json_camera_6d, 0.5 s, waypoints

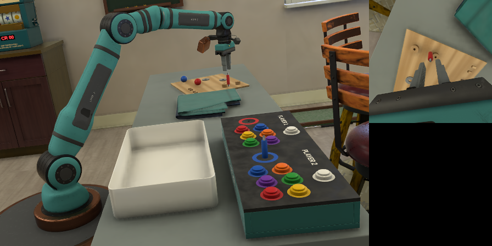R 207 -271 1955, 12 94 32, -60 32 -73, 25. Base. Camera 1238, -12 -94 -32
{"arm": {"position": [0.207, -0.271, 1.955], "rotation": [0.789, 0.105, -0.605, -0.603, 0.321, -0.730], "gripper": 0.025}, "base": [0.000, 0.000, 0.000]}

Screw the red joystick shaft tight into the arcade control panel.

{"arm": {"position": [0.214, -0.228, 1.967], "rotation": [0.789, 0.105, -0.606, -0.603, 0.321, -0.730], "gripper": 0.025}, "base": [0.000, 0.000, 0.000]}
